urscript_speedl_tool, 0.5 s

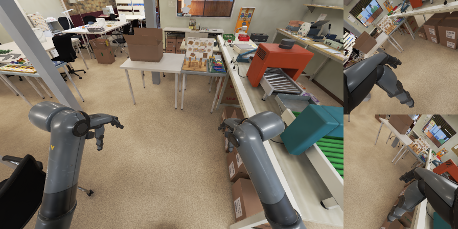R 240 464 347, 0 100 0, -1 0 100, 96, tips 17 -13 122, 29 102 125, 6 107 125, -18 107 121. L -253 425 326, -1 100 -1, -33 -2 -94, 96, tips 17 13 122, 29 -106 123, 6 -107 125, -18 -107 121. Base. Head 0 43. Camera 767, 0 68 73, 100 0 0

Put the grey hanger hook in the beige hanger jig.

speedl(in_tool([0.001, 0.001, 0.000, 0.00, 0.00, 0.00]), a=5) # right
rq_move(0) # right
set_thumb([0.000, 0.000, 0.000]) # right
set_index([0.000, 0.000, 0.000]) # right
set_middle([0.000, 0.000, 0.000]) # right
set_ring([0.000, 0.000, 0.000]) # right
speedl(in_tool([0.000, 0.000, 0.000, 0.00, 0.00, 0.00]), a=5) # left
rq_move(0) # left
set_thumb([0.000, 0.000, 0.000]) # left
set_index([0.000, 0.000, 0.000]) # left
set_middle([0.000, 0.000, 0.000]) # left
set_ring([0.000, 0.000, 0.000]) # left
set_base([0.170, -0.011, -0.258])
set_head([0.00, 0.00])
